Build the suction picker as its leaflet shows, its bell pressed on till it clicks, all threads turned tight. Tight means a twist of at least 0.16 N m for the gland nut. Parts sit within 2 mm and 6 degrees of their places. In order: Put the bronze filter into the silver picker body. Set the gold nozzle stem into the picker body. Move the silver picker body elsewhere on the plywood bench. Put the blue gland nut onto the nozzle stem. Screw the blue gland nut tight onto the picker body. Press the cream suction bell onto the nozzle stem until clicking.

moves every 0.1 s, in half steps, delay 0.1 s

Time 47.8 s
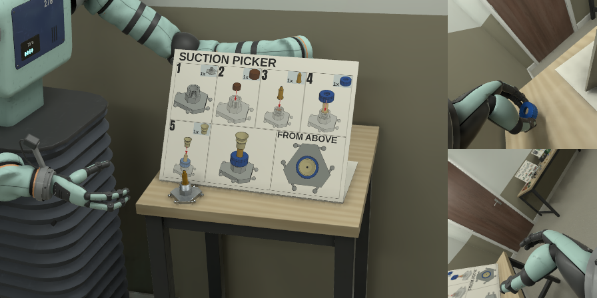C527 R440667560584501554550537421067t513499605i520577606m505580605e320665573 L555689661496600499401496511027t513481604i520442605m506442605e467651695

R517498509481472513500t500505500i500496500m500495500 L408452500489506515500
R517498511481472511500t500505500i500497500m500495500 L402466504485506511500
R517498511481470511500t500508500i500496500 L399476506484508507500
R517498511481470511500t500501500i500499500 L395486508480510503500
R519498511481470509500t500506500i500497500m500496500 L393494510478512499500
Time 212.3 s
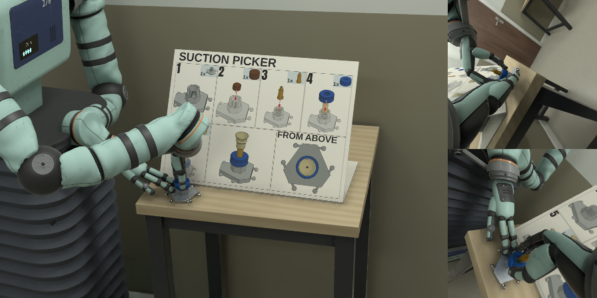C527 R468693604500600501480499598027t513519604i520558606m505559605e409655550 L445707616518597518407511535025t547413563i523379581m504371585e420677690

hold
R502498498
hold
hold
Lm503515513
Li503529520
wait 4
R502498500500454502500t500506499i499496499m500497499
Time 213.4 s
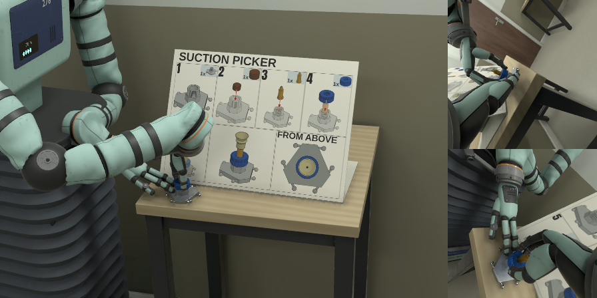C527 R468693604501600500476500597026t513519604i520558605m505559605e412653551 L445707616518597518407511535026t547413563i523379581m504371586e420677690

R502498500500416502500t500501500i500499500m500499500e562460540 Li503528520
R504498500500446500500t500499500i500501500m500501500
R502498500498500500500t500499500i500502500m500502500 Li504528520
R500498500498552500500t499498500i500502500m500503500
R500500498500590500500t500498500i500503500m500503500
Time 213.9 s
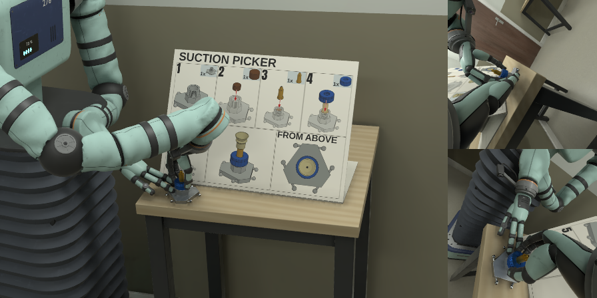C527 R468693604500600500450500587030t514517604i520560605m505561606e419648555 L445707616518597518407511536026t547413563i523379581m504371585e420677690

R500500498502606500500t500494500i500506500m500505500e420552467
R502500500502608500500t500496500
R502500500500608500500e420548493
R502498500500608500500t499505500i499496500m501496500
R502498502502608498500t499506500m501495500e430550534
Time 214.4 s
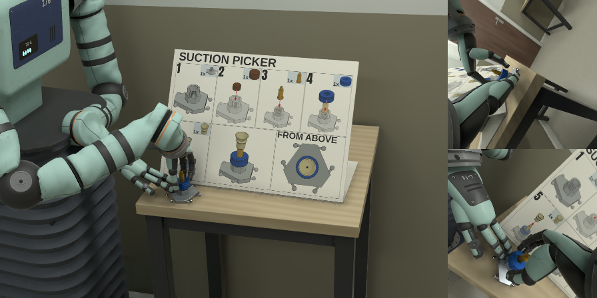C527 R468693604499600499546501589041t513513604i520566605m505566606e399661549 L445707616518597518407511535026t547413563i522379581m504371585e420677690

R502498502502600498500i500494500m500495500
R502498500500556498500t500505500i500494500m500494500 Li504529520
R502500498498502498500t500504500i500494500m500499500
R502502500498448500500t500499500i500498500m500499500 Lm503515514
R502502500500410502500t500504499i499497499m500497498e549458453
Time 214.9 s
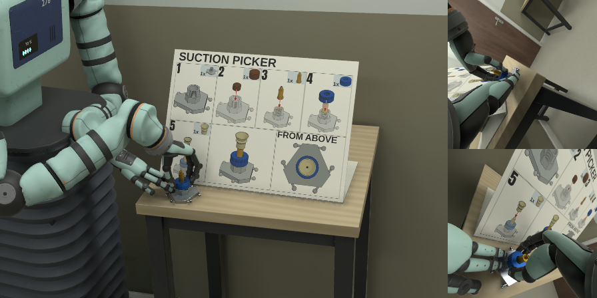C527 R468693604500600500580500560029t513519605i520559606m505561606e389669555 L445707616518597518407511536026t547413563i523379581m504371585e420677690

R504500496502394502500t500510498i499495499m500494498
R504498498502392500500t501514497i499493498m500493498e573452484
R502498498502392500500
R502498500500390502500t500510498
R504496500500390502500t500503500i500498500m500498500e584448539
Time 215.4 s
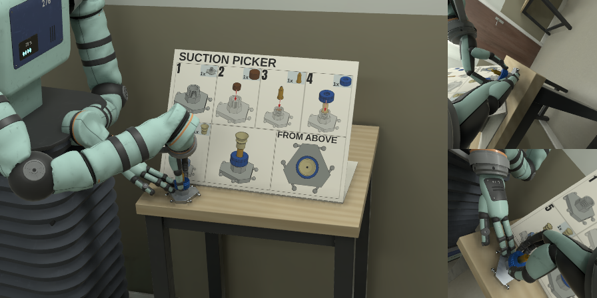C527 R468694604501600500492500600027t513520604i520559605m505560605e406656548 L445707616518597518407511535026t547413563i522379581m504371586e420677690

R504496500500400502500t500499500i500501500m500501500 Lm503515513
R502496500500446502500t500499500i500502500m500502500
R502498500500500500500t500498500i500503500m500503500
R500500500500552500500t500498500i500503500m500503500
R500500498500590500500t500495500i500506500m500505500
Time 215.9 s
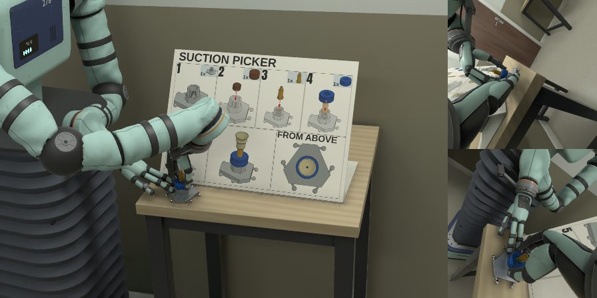C527 R468693604500600500449500586032t513517605i520562606m505562606e419648555 L445707616519597518407511536026t547413563i523379581m504371586e420677690

R500500498500606500500t499495500e420548463 Lm504515513
R502500500502608500500t499496500
R502498500502608500500t499499500i500501500e421548489
R502498500500610500500t500505500i500497500m500496500
R502500500500610498500t500506500i500491500m500493500e432550530
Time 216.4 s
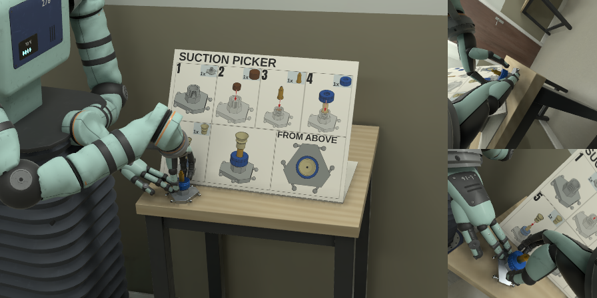C527 R468693604499600499546501589041t513512605i520567606m505566606e400659547 L445707616518597518407511535025t547413563i522379581m504371586e420677690

R502498500502600498500t500506500i500489500m500494500 Lm504514513
R502498500502554498500t500505500i500494500m500494500
R502500500498500498500t500505500i499500500m500500499
R502500500498448500500t500501499i499496499m500498499e526476470
R502500498500410502500t500506499i499493499m500497499
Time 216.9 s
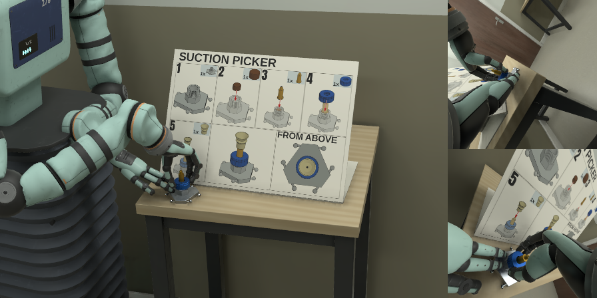C527 R468693604500600500580500560029t513519605i520560606m505561606e389667553 L445707616518597518407511535026t547413563i523379581m504371585e420677690

R504500498500396502500t500510497i499491498m500493498e564450466 Li504528520
R504500498502392500500t500514497i499491498m500492498 Lm503515513
R504498498502390502500
R504498498500392502500t500511498i500494499m500495499e583452527
R504498498500392502500t500503500i500498500m500498500
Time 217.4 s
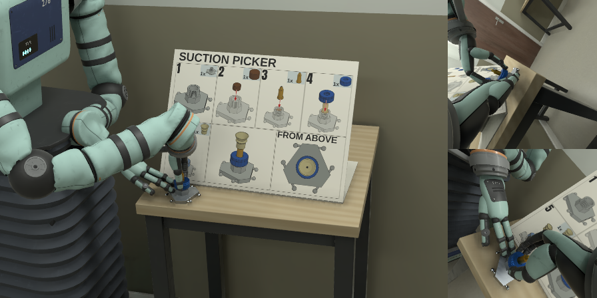C527 R468693604500600500492500600026t513519604i520558606m505559605e407654546 L445707616518597518407511535026t547413563i523379581m504371585e420677690

R504498500500400502500t500499500i500501500m500501500
R504498500500444500500t500498500i499501500m500501500
R504498500500498500500t499498500i499502500m500502500
R502500500500552502500t499498500i500502500m500503500
R500500498500592502500t499495500i500507500m500506500e434544460
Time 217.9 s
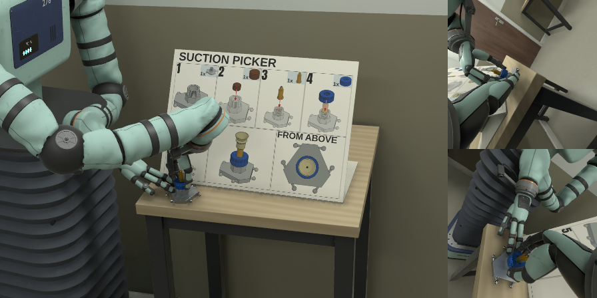C527 R468693604500600500449500586031t514517605i520561606m505561605e420646554 L445707616518597518407511536026t547413563i523379581m504371585e420677690

R500500498500606500500m500504500
R500500500500608498500t500497500
R502498500500608498500t500499500i500501500e421544485
R502498500502608500500t500505500i500495500m500497500
R502500502502608500500t500506500i500490500m500494500e434550528
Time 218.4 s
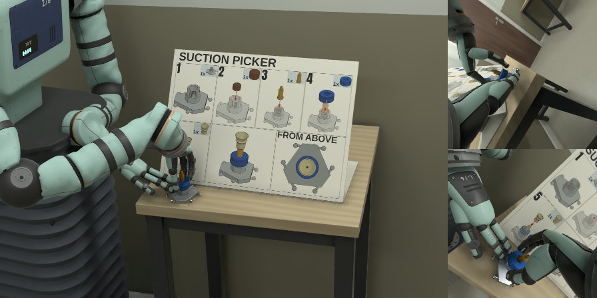C527 R468693604500600499546501589041t513513605i520567606m505566606e400658545 L445707616518597518407511535026t547413563i523379581m504371585e420677690

R502500502500600498500i500494500
R502498500500554498500t500505500i500493500m500494500
R502498500500500498500t500505500i500498499m500499500
R502500498500448500500t500502499i500495499m500498499 Lm503515514
R502500498500410500500t500507498i499494498m500496498e549456457
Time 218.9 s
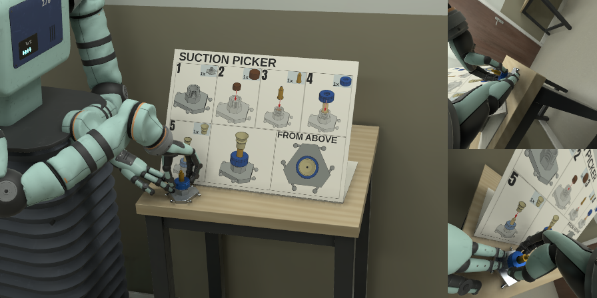C527 R468693604500600500580500560029t513518605i520560606m505561606e390666551 L445707616518597518407511535026t547413563i523379581m504371585e420677690

R504500498500394500500t500512497i499491498m500493498
R504500498500392502500t500513497i499490498m500493498e571452492
R504498498500392502500t500513497
R504498500502398502500
R504498498502436500500
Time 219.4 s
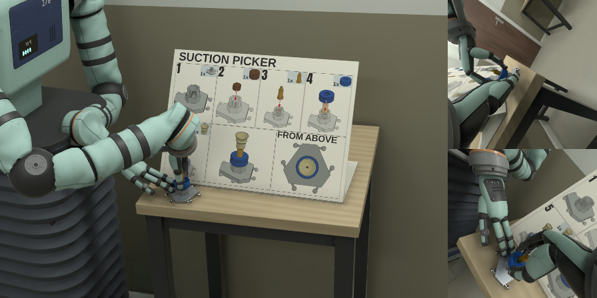C527 R468693604500600500494500600027t514519604i521558606m505560605e407653546 L445707616518597518407511535026t547413563i523379581m504371585e420677690

hold
R502498500 Li503529520
hold
hold
Lm504515513
Li504529520
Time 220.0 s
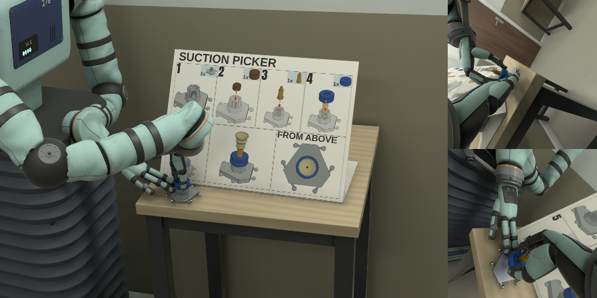C527 R468693604501600500475500597027t514519604i521558606m505559605e413650548 L445707616518597518407511535026t547413563i522379581m503371586e420677690

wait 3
R502498500500454502500t499511497i498493498m500495498
R502498500500416502500t500505499i499497499m500498499
R504498500500448500500t501500500i500501500m500501500
R502498500500500500500t501499500i501501500
R500500500498552500500t500498500i500502500m500502500e463526476
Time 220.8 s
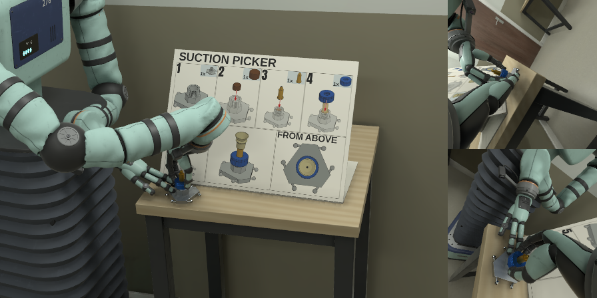C527 R468693604500600501442500581028t514519604i520559606m505560605e421645553 L445707616518597518407511535026t547413563i523379581m504371585e420677690

R500500498498590500500t500498500i500502500m500503500
R500500498500604500500t500496500i500505500m500505500
R502500498502608500500t499495500i500506500m500505500e420546467
R502500500502608500500t499497500m500503500
R502500500500608498500t499504500i499494500m500496500e428546500
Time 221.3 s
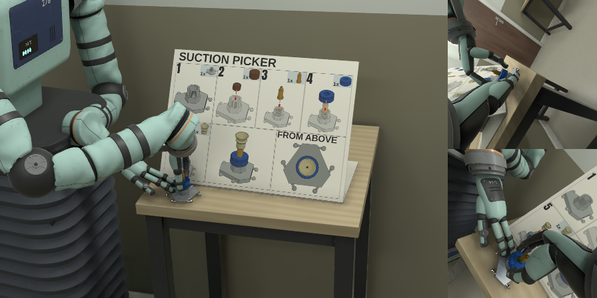C527 R468693604500600499516501599037t514514604i521564606m505565605e405654544 L445707616518597518407511535026t547413563i522379581m504371585e420677690

R500498500500610498500t499506500i499494500m500493500
R502498500502600498500i499494500m500495500e445552543
R502498500502556498500t500505500i500498499 Lm504515514
R502500500500502498500t500504500m500501500
R502502500498448500500t500504499i500496499m500497499
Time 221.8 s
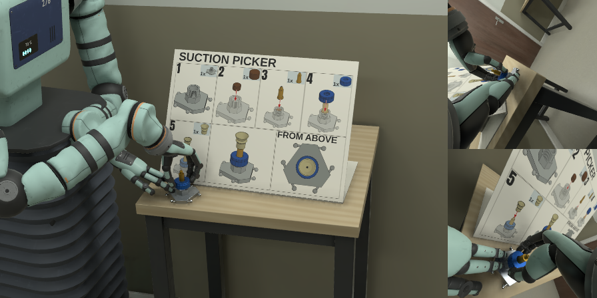C527 R468693604500600501586500552030t513518605i520561606m505561606e391666550 L445707616518597518407511535026t547413563i523379581m504371585e420677690

R502500498498410502500t500508498i499493499m500494498e549448457
R504500496500394502500t500513497i499491499m500491498 Lm504514513
R504498498502390500500t500512497m500492498e568452494
R504498498502392502500 Li504528520
R504498500500392502500t500509498i499495499m500495498
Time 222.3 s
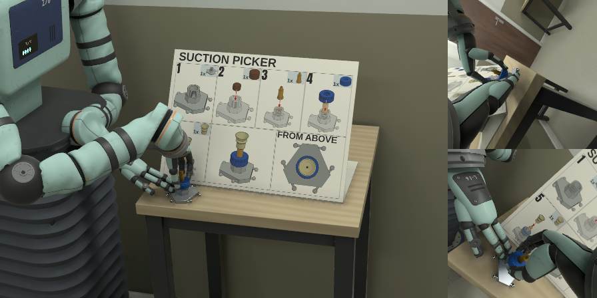C527 R468693604501600499523500597027t514520604i521559606m505560605e404654543 L445707616518597518407511535026t547413563i522379581m504371586e420677690

R502498500500392502500t500503500i500499500m500498500
R502498500500400502500t500499500i500501500m500501500 Lm504514512
R504498500500444500500i500502500m500502500
R502498500500498500500t500499500i500503500m500503500
R500498500500552502500t499498500i500503500m500503500 Lm504514513
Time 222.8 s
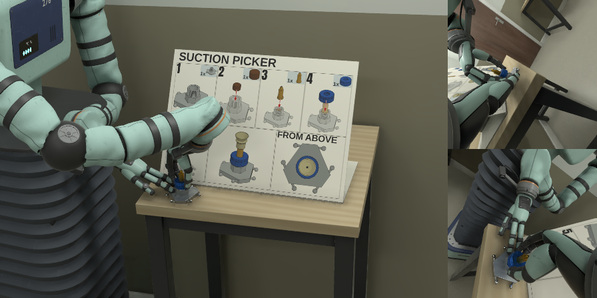C527 R468693604500600500442500581030t514518605i521560606m505561605e421644552 L445707616518597518407511535026t547413563i523379581m504371585e420677690

R500500500500592502500t499495500i500506500m500505500e437542456
R500500498500606500500t499495500m500503500
R502498498500608498500 Li504529520m504515513
R502498500500608498500t500498500e425540479
R502500502502608500500t500504500i499496500m500497500
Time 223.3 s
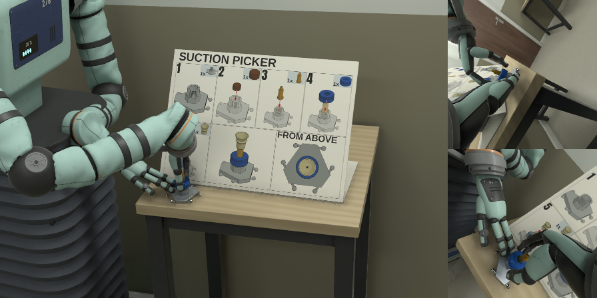C527 R468693604500600499516501599040t513513605i521566606m505566605e406652543 L445707616518597518407511535026t547413563i522379580m504371585e420677690

R502500502502608498500t500506500i499492500m500495500e437552522
R502500500500600498500i500494500m500495500
R502498500500556498500t500505500i500494500m500495500
R502498500500502498500t500505500i500499500m500495500 Lm504515513
R502500500500448500500t500500499i500497500m500499500
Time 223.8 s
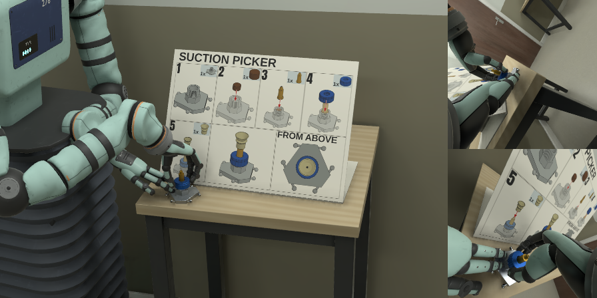C527 R468693604500600500586500552030t513518605i520561606m505561606e392664547 L445707616518597518407511535026t547413563i523379581m504371585e420677690

R502500498500408502500t500505499i499495499m500498499e546450461
R502500498500394502500t500510498i499493498m500495498
R504500500502392500500t500514497i499491498m500492497e566454498 Lm504515514
R504498498502392500500 Li504528520
R502498498500392502500t500510498i499494499m500495499
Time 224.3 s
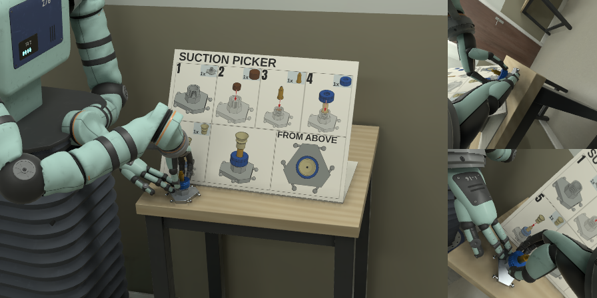C527 R468693604501600500523500597027t513520604i520559606m505560605e405652542 L445707616518597518407511535025t547413563i522379581m504371586e420677690

R504498500500392502500t500503500i500498500m500498500 Lm504515513
R504496500502400502500t500499500i500501500m500501500
R502496500500444502500t500499500i500502500m500502500
R502498502500498500500t500498500i500502500m500503500
R500500500500552500500t500498500i500503500m500503500e464526474
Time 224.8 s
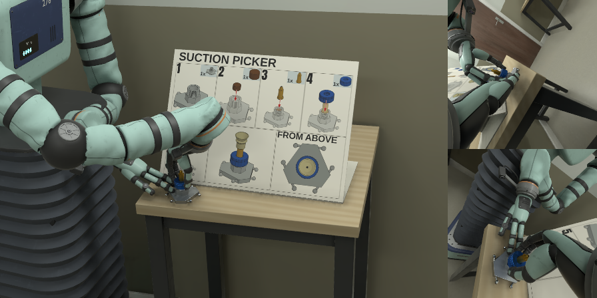C527 R468693604500600500442500581030t514518605i520561606m505561605e422642551 L445707616518597518407511535026t547413563i523379581m504371585e420677690

R500500500500590500500t500495500i500506500m500505500
R502500498500606500500t499495500m500503500
R502500498500608500500t499496500i500503500
R502498500502608500500e427540476
R502498502502608500500t500505500i500496500m500497500
